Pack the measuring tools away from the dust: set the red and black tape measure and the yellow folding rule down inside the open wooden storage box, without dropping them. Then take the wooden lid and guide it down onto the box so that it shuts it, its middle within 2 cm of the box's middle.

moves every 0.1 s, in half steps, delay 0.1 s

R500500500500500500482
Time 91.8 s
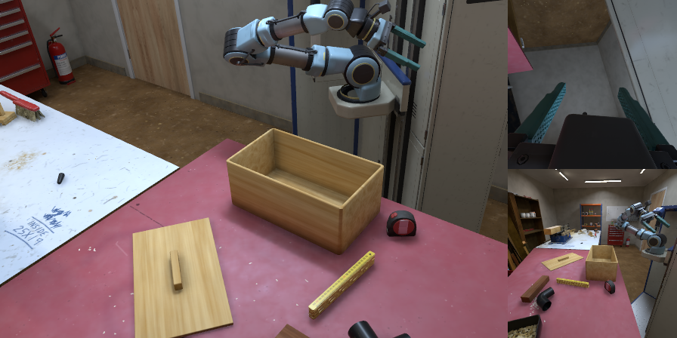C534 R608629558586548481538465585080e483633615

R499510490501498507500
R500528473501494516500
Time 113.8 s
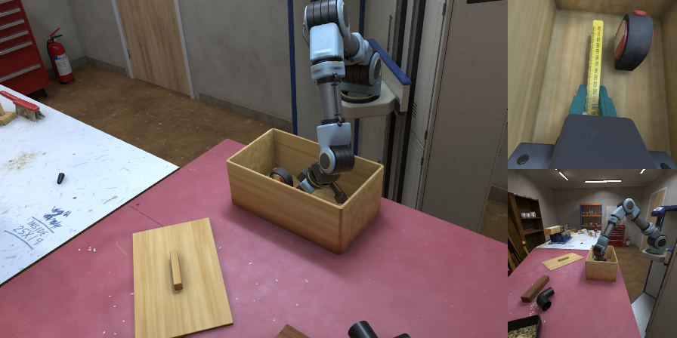C534 R512717520455581538565500576016e544597554

R500504503501500501540
hold
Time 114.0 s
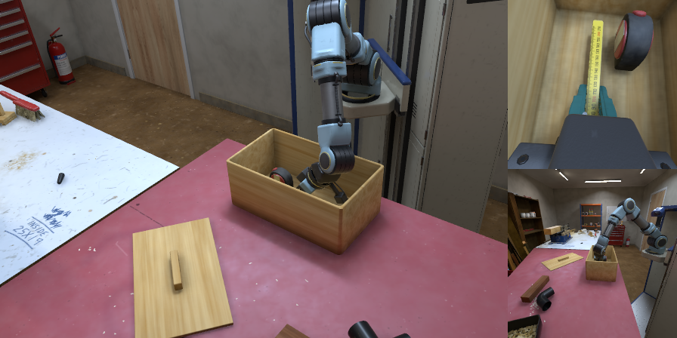C534 R512717520455581538565500576016e544597554

hold
hold
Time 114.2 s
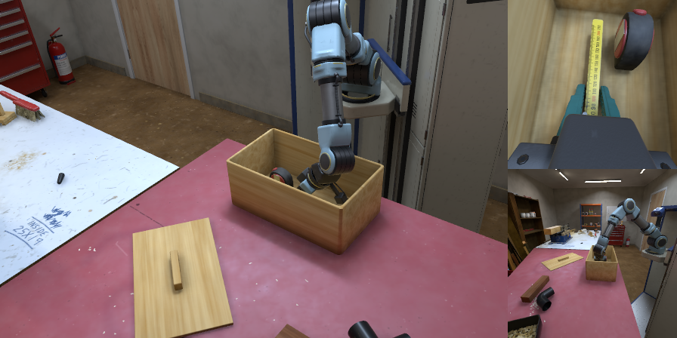C534 R512718521455580539565500576032e544597553

hold
hold
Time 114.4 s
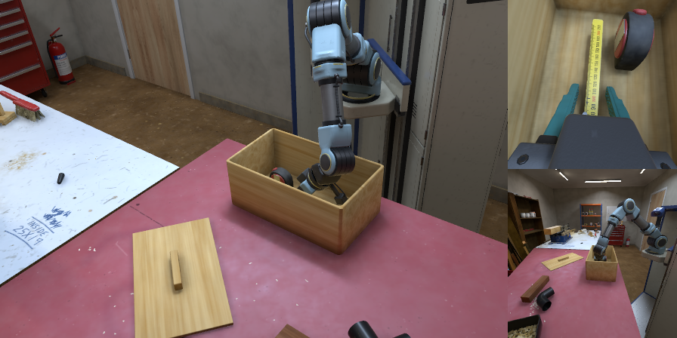C534 R512718521454580539565500576050e544597553

hold
R501486504
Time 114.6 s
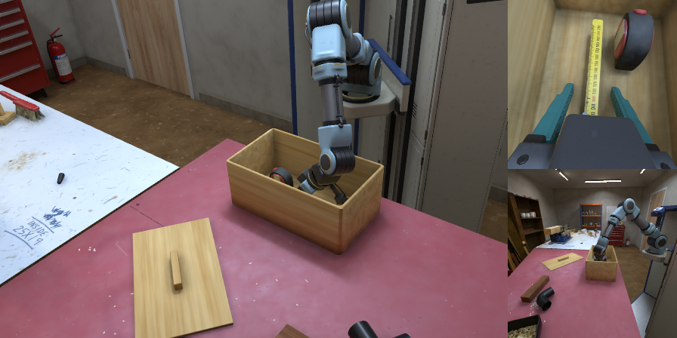C534 R512718521454580539565500576056e544597553

R503464506
R504440507
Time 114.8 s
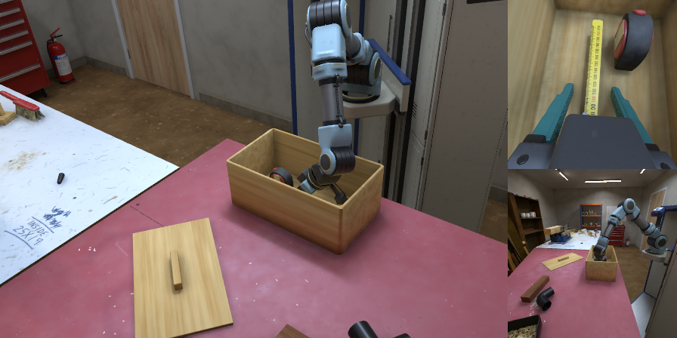C534 R512716521454580539565500576056e545595555

R507422510
R504408507500488500500
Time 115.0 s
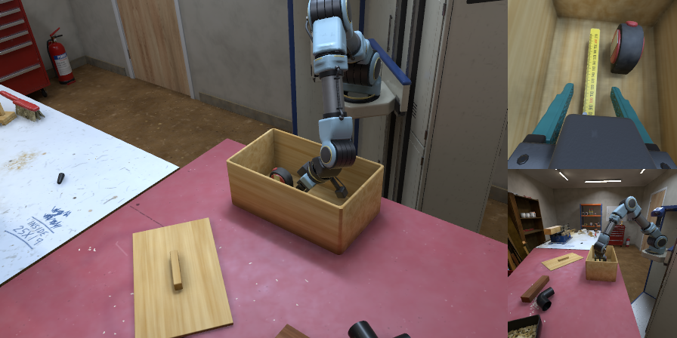C534 R513709522454580539565500576056e546590559

R497396503501470501500
R487392498504454504500
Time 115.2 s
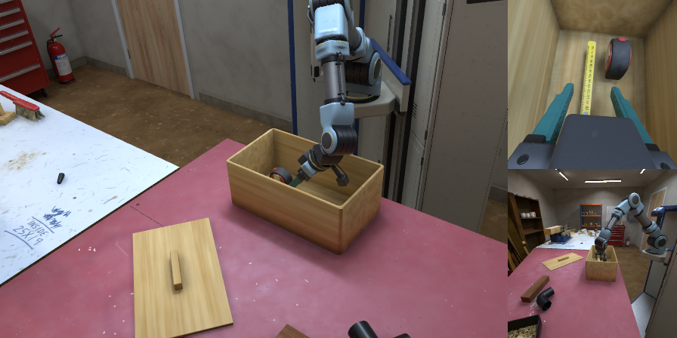C534 R513699522452580536560500580056e549583566

R475398490504446507500
R461410478505444512500
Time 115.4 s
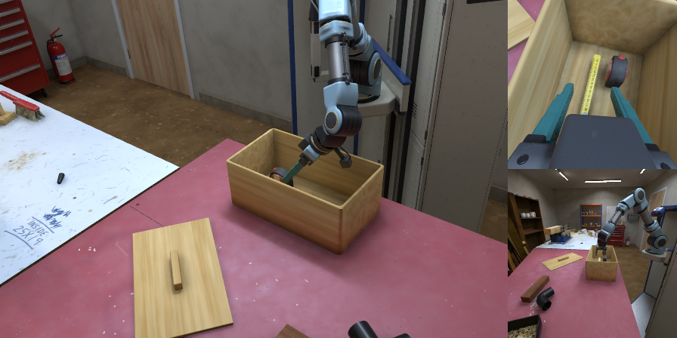C534 R511687522445579527544500590056e553577574

R448426469505446517500
R438444462502446520500
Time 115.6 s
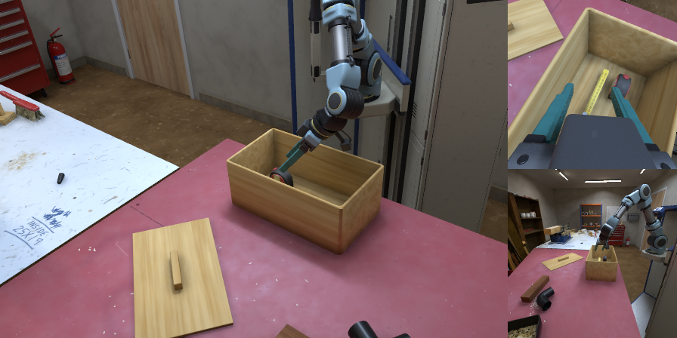C534 R507678519436575516525500597056e555573580

R433462459499448520500
R430478453498446515500
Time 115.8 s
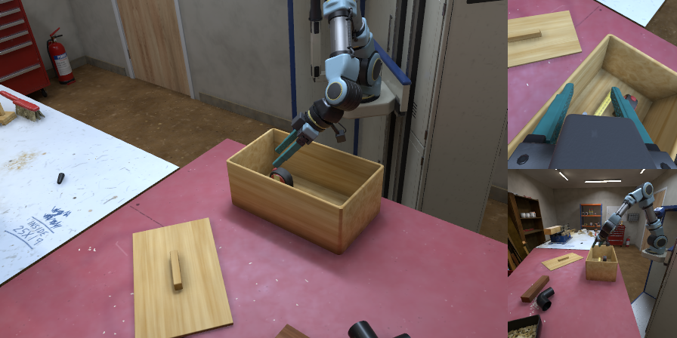C534 R500673515429570503505501600056e555571583

R433488450497444514500
R434494452495444510500
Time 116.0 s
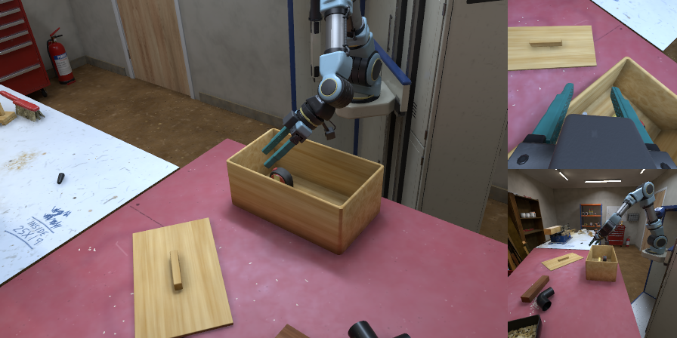C534 R492671509426566488485501599056e554571585

R440498449495442507500
R440502449496442504500
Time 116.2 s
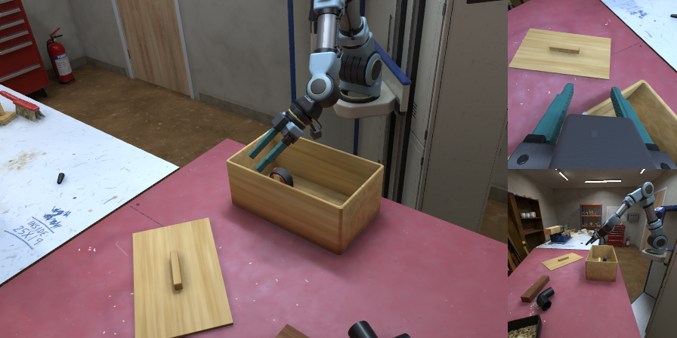C534 R485670504428564472465501594056e551571587

R443508449497442500500
R444512451499442499500
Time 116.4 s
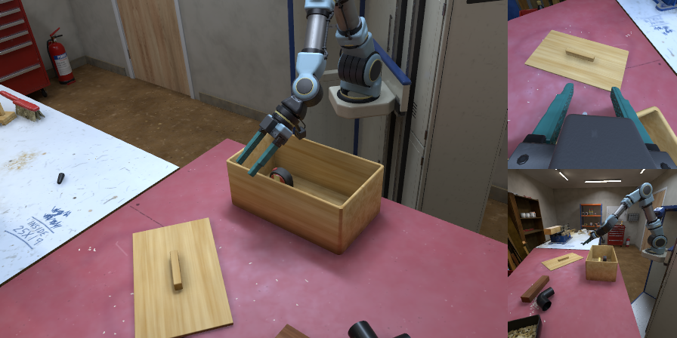C534 R479671498435562457445501584056e546572588

R447516451500442497500
R447518451502442496500
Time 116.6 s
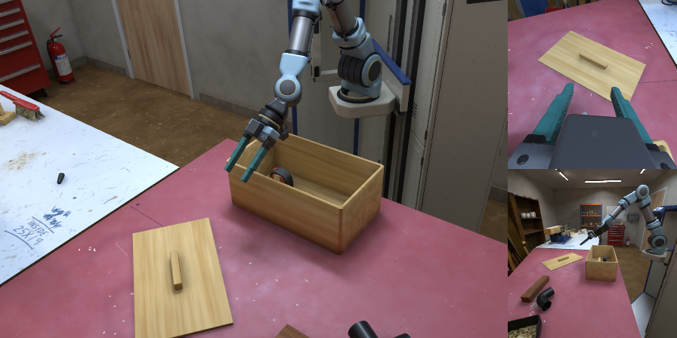C534 R473673493446563444429501570056e538575590

R444518451504442496500
R441520451504444496500
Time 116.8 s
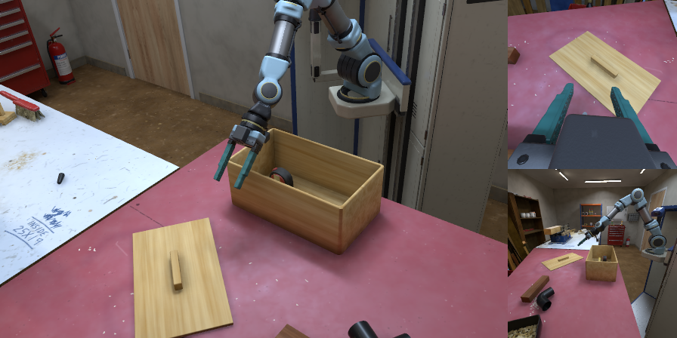C534 R468675488460565435416501553056e526581592

R439524448507444496500
R430530447510450496500
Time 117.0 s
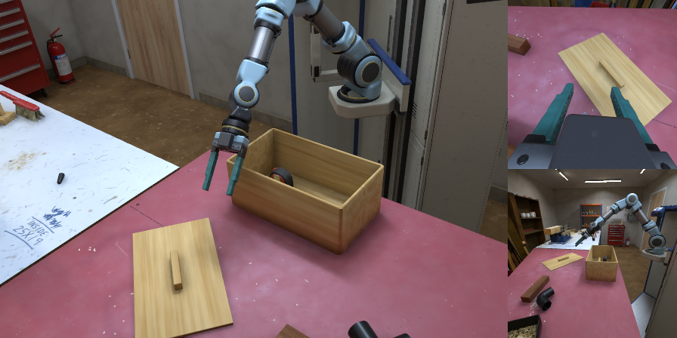C534 R461678482474567431406500535056e516590591

R426534446511460498500
R422542447511474498500
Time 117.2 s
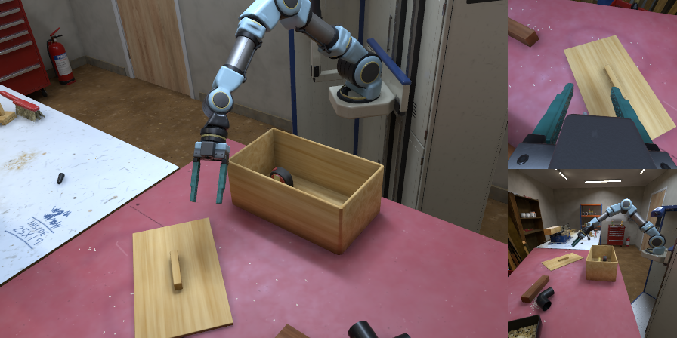C534 R453681477488571431402500518056e509600584

R423550448511486498500
R431560454511494501500
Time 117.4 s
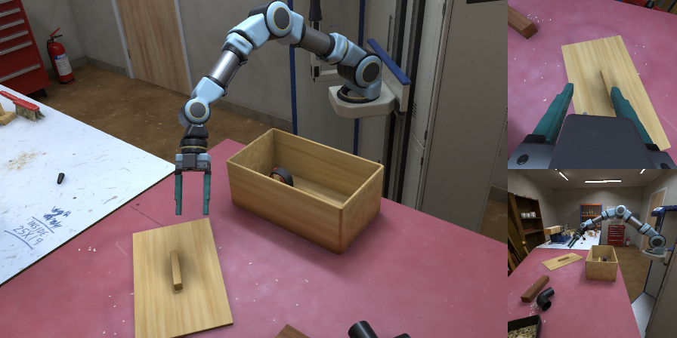C534 R445686471494574433400501509056e504614575

R439574463508498500500
R459576475504500502500
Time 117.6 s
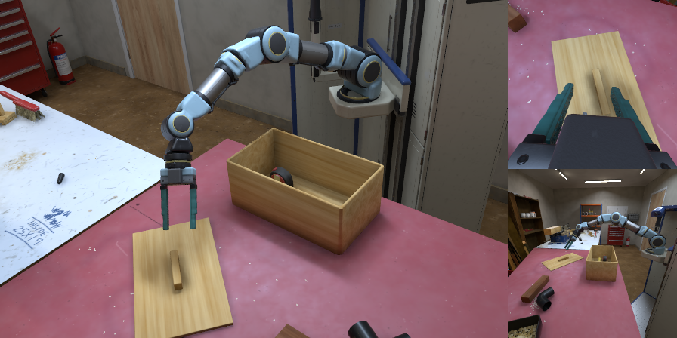C534 R438694466496577437400500507056e502628568

R482572492
R497546500
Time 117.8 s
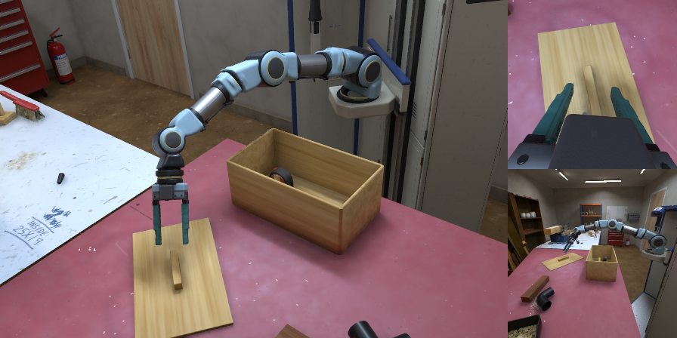C534 R435701464496578438400501507056e501634566

hold
R501500501
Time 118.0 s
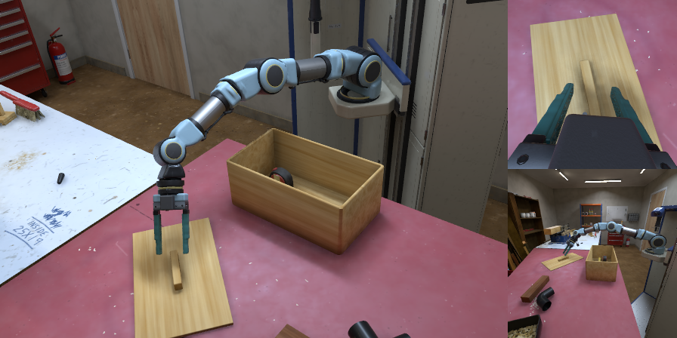C534 R435707464496578438400500507056e500637565

hold
R501498501
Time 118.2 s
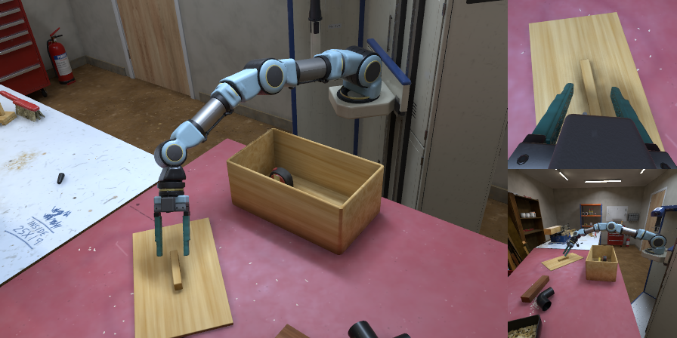C534 R435707464495578438400500507056e500637566

R502506496
R502520487
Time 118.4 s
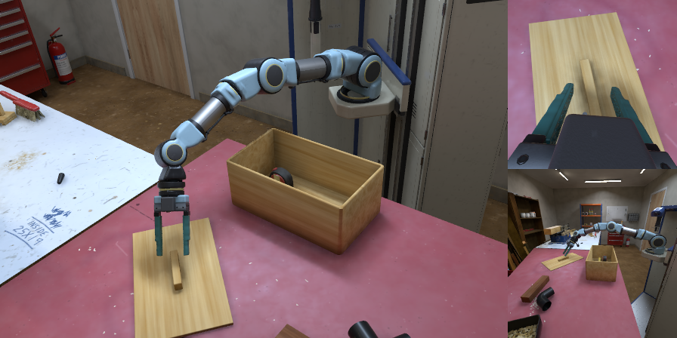C534 R435707464495578438400500507056e500637566

R502530482
R501534483
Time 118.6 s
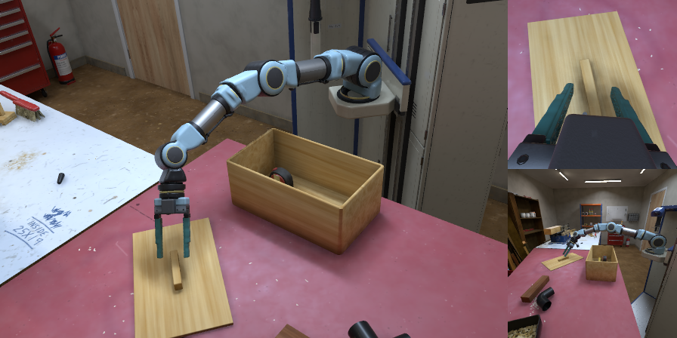C534 R435709463495578438400500507056e500640564

R500532492
R500528497
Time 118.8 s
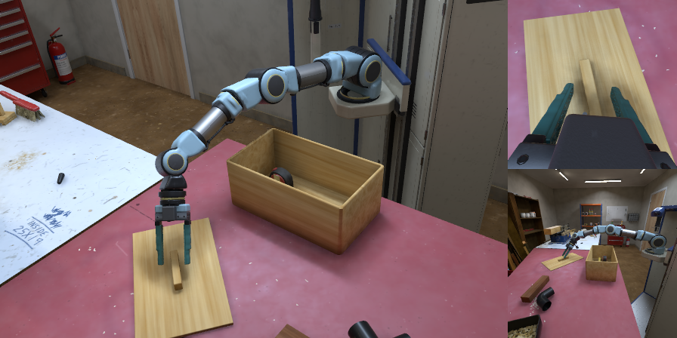C534 R435713461496578438400500507056e501644562

R500516500
hold
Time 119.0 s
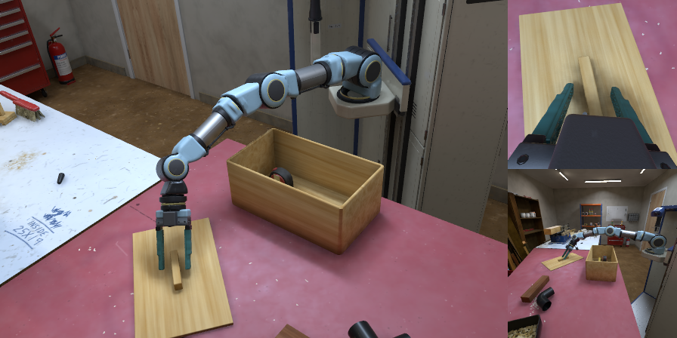C534 R435716461495578438400500507056e501647562

hold
hold
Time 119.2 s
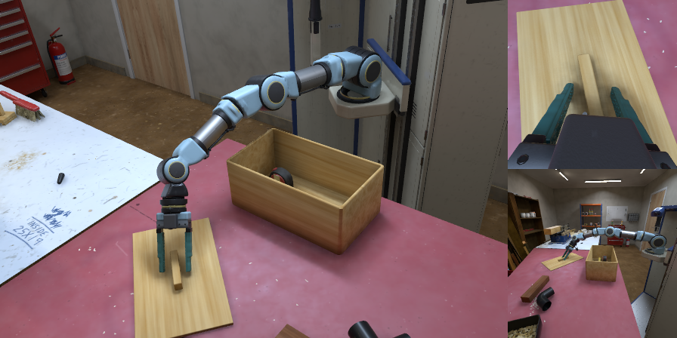C534 R435718461495578438400500507056e501648562

hold
R500498500500500500460
R500498500500500500460
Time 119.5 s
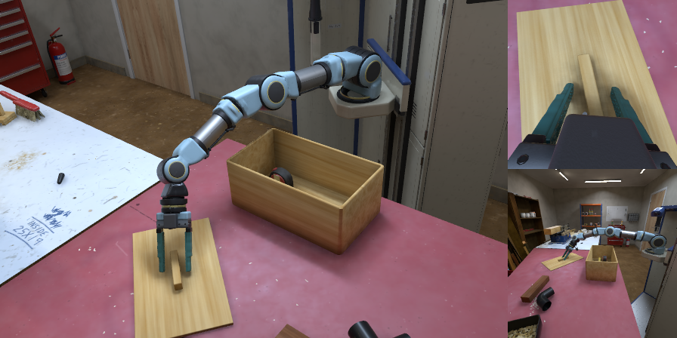C534 R435718461495578438400500507056e501648562

R503498500500500500460
R501496501500500500460
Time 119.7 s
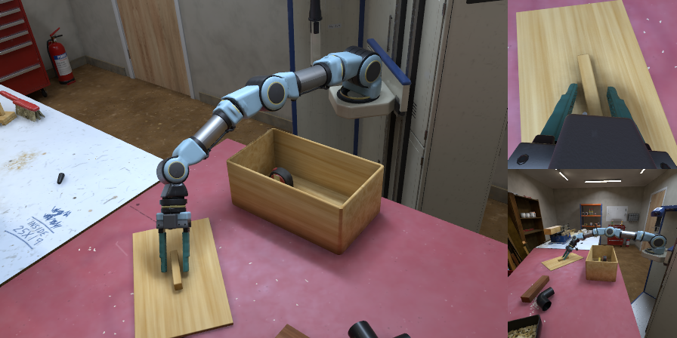C534 R435718460495578438400500507036e501648562

R501496501500500500464
hold
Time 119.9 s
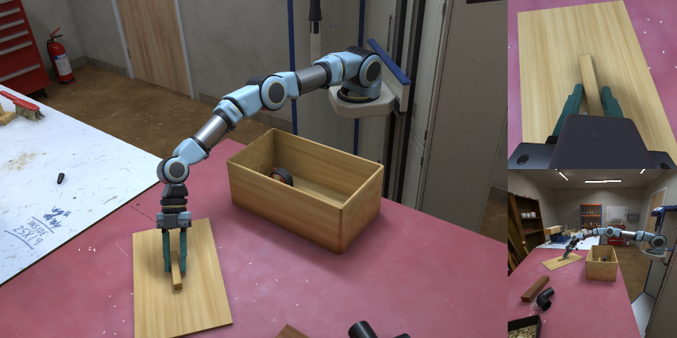C534 R435717461496578438400500506027e501648562

hold
hold
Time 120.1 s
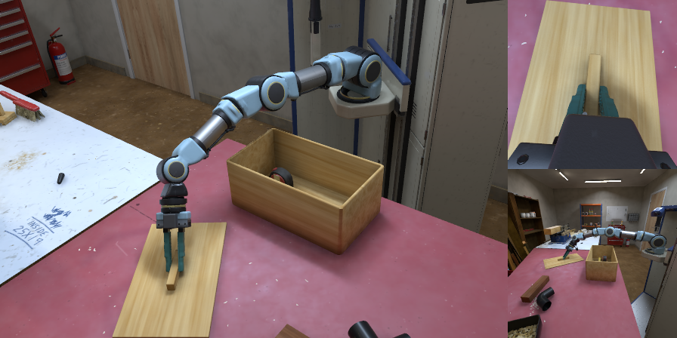C534 R435718461495578438400499507020e501648562

R501498501499500499500
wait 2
R501478501
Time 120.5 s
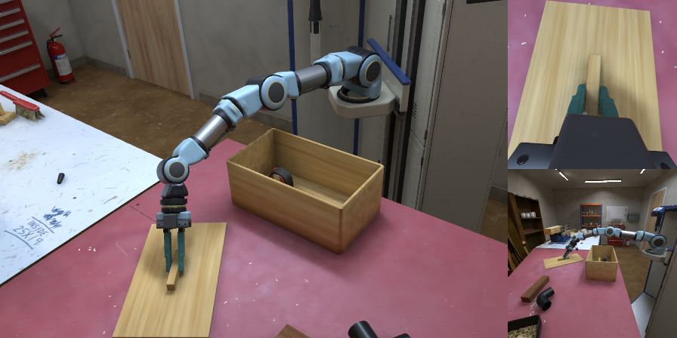C534 R435718461495578438400499507020e501648562

R503454500
R501422501500494500500
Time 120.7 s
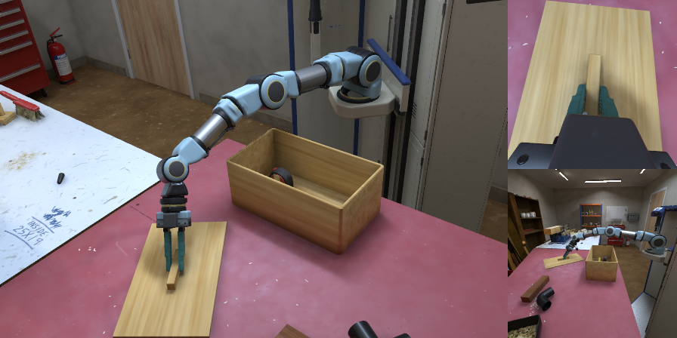C534 R435716461496578438400500507020e501647562

R507406505500488500500
R514394509499486501500
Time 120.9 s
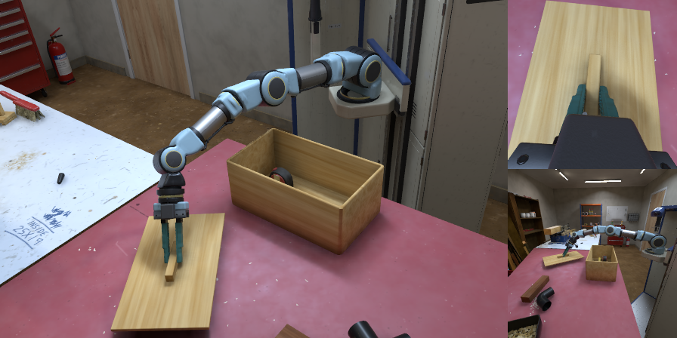C534 R435707461498578438400500504020e501645562

R521390514499484501500
R532392520500480500500
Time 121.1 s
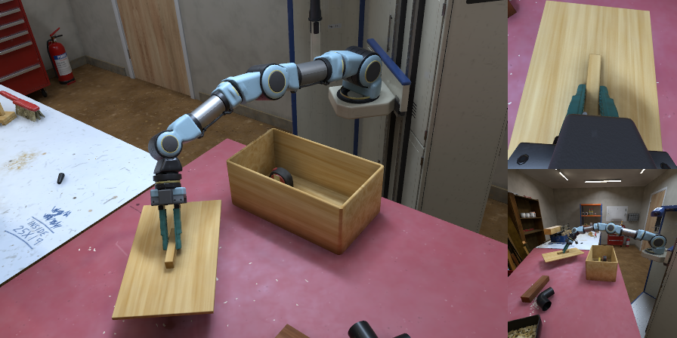C534 R438693462502578438400500497020e502637564

R540402526499478499500
R552410534497476500500
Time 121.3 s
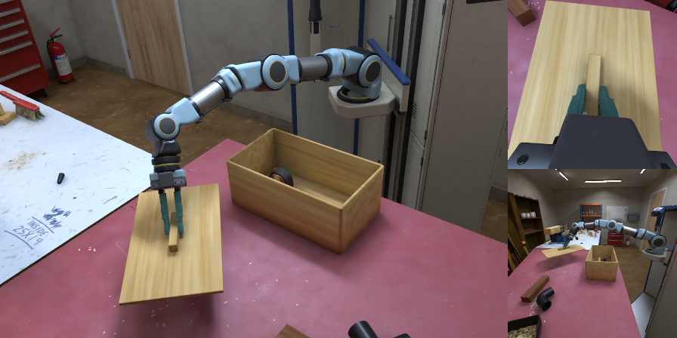C534 R442683465507578438401500488020e502630566

R566418543499474501500
R577432549500474500500
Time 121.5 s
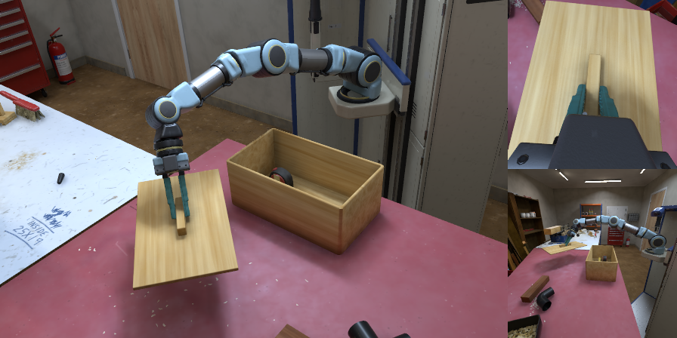C534 R448675469513578439402500479020e504619572

R584446556500474500500
R589462559500474500500e529410555
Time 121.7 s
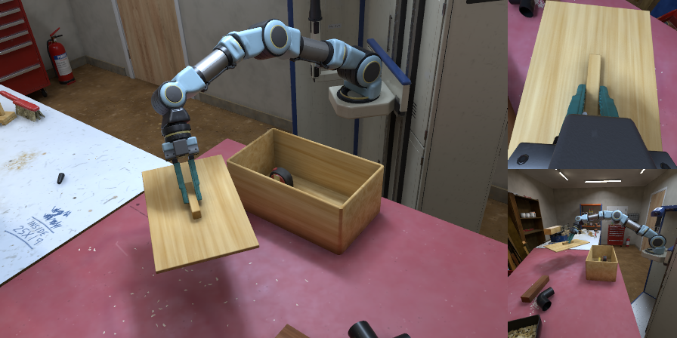C534 R457669474519578440405500470020e506609578

R592472562500474500500
R592486562500474500500
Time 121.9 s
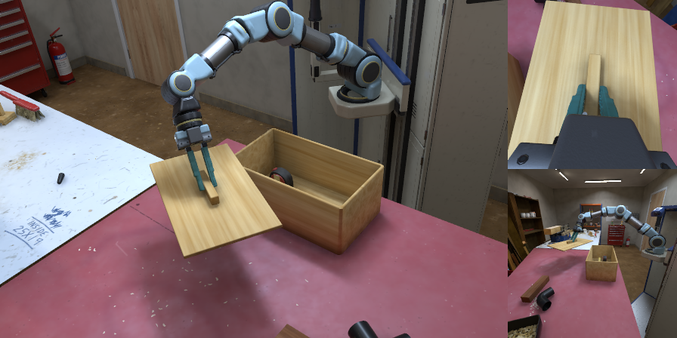C534 R464667479523578442407499463020e508604581

R592492565500474500500
R593498564500472497500
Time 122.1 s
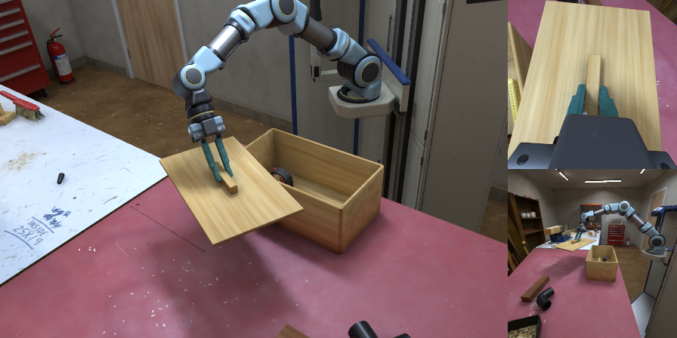C534 R474666486528578444411499454020e511596587

R593498564501474499500
R590500564500476500500
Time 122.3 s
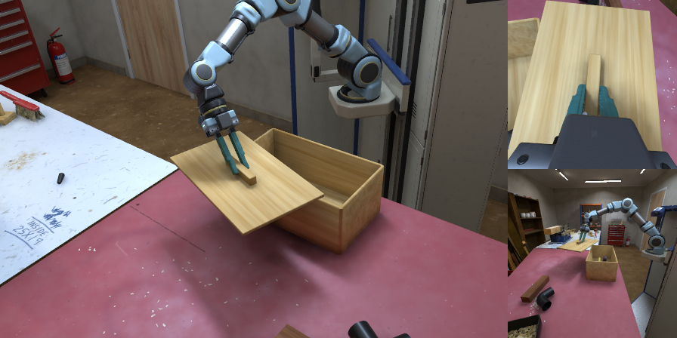C534 R486666494535578448417500444020e516588595

R592500565500476500500
R589502565501478499500
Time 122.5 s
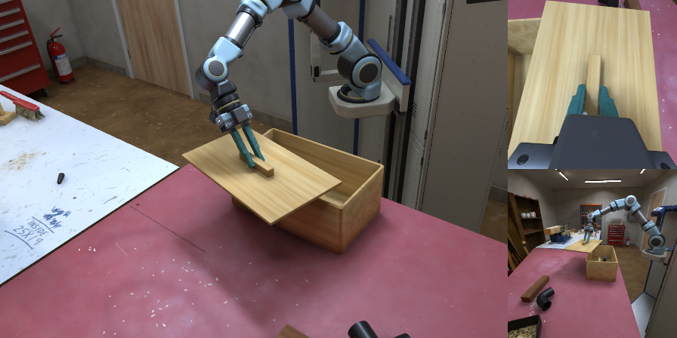C534 R496667501539578451423499437020e519583600

R590504564501478499500
R589506562499480499500
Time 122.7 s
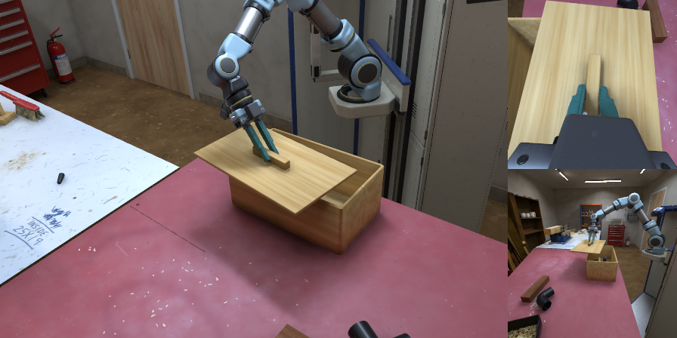C534 R505667508543578455428500431020e524579604

R585510561499484499500
R571512551500488500500
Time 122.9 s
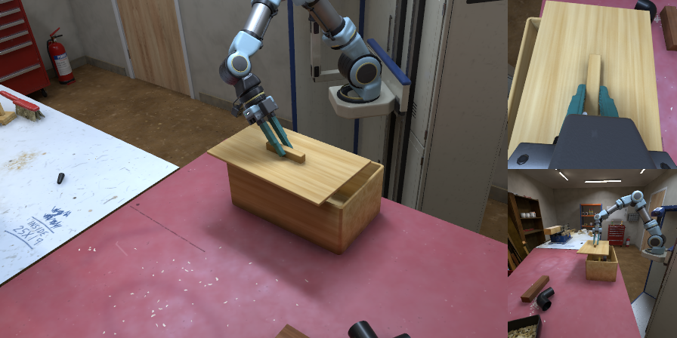C534 R515669514546578457432499426020e528576608

R556510541
R531504523501498499500
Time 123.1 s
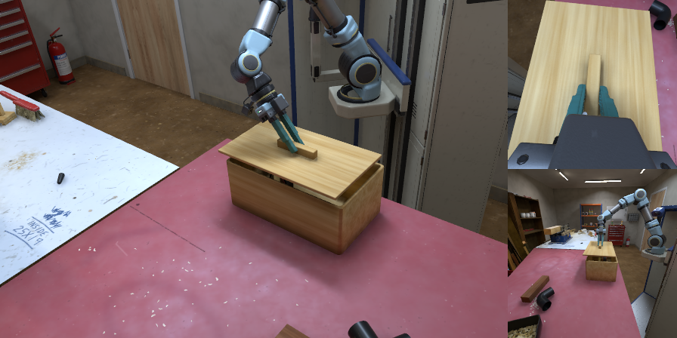C534 R520670517547578459434499425020e530574609

R510500508
hold
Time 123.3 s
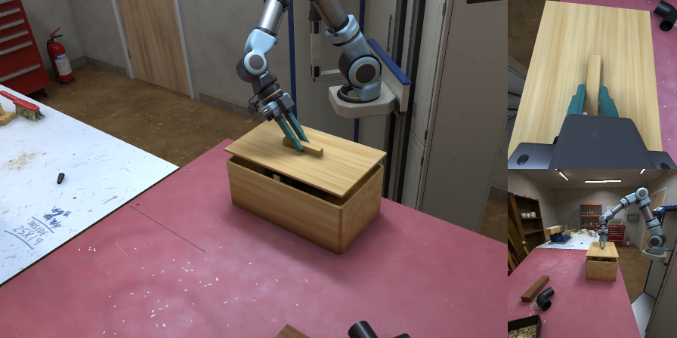C534 R522670519547578459434500424020e532573610

hold
R499516501
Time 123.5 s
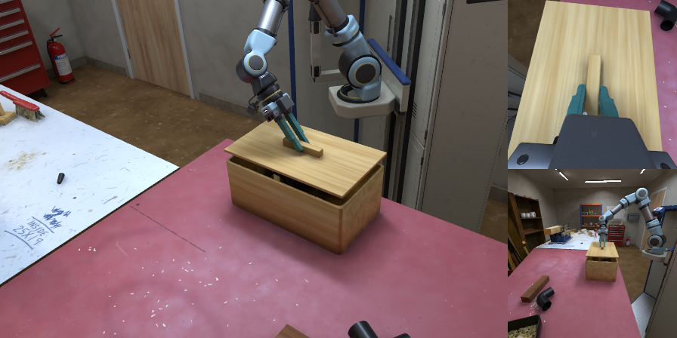C534 R522671519547578459435500424020e532573610

R499532501
R500534500
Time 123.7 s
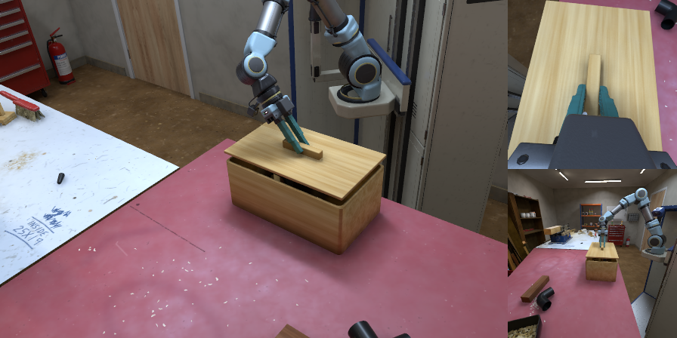C534 R522674519547578459435500424020e530574609

R500522500
R500510500
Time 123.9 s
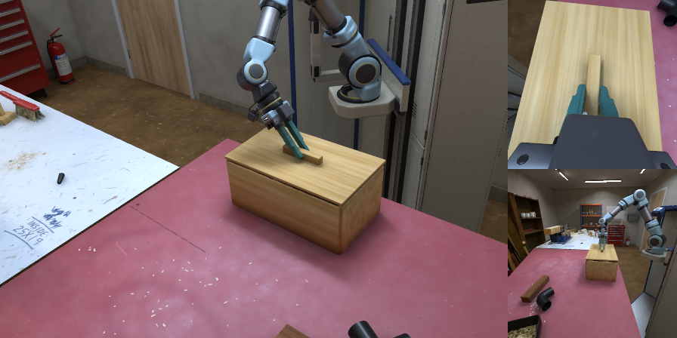C534 R522677519547578459435500424020e529575609

hold
hold
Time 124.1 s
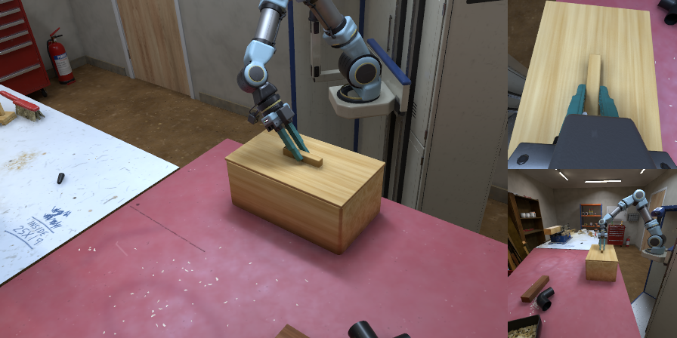C534 R522678519547578459435500424020e528575609

R500498503
R500500503
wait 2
R501504501500500500536
hold
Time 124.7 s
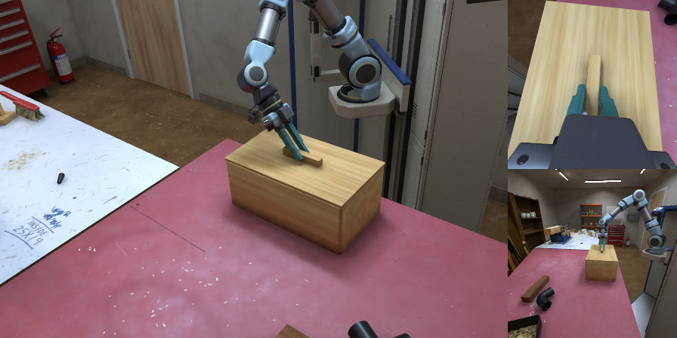C534 R522678519547578459435500424021e527575609

hold
R500498500
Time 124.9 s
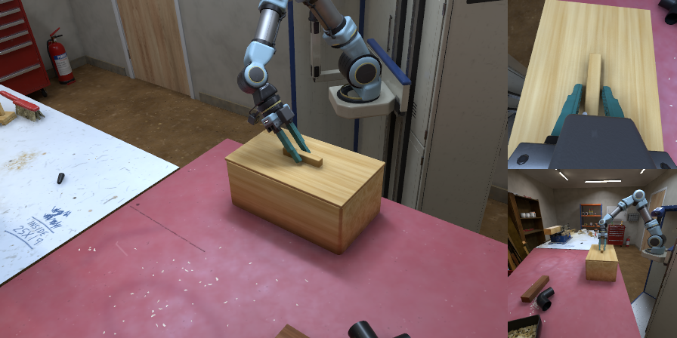C534 R522679519547578459435500424039e527576609

hold
hold
